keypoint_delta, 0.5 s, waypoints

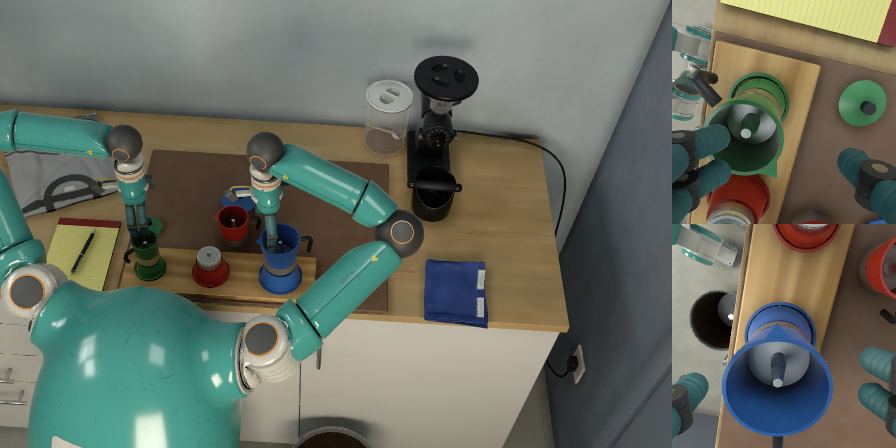R -86 1345 1066, 0 100 1, -21 -1 98, 90, tips 0 -54 146, 12 52 147, -12 52 147. L -366 1385 1111, 0 100 0, -14 0 99, 63, tips 0 41 145, 12 -39 146, -12 -40 146. Base. Camera 1551, 3 78 63, 100 -4 0

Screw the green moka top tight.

R524501499527501504477501496t500500500i500500500m500500500 L506498467450499482550500521t500500500i500500500m500500500 B500500500
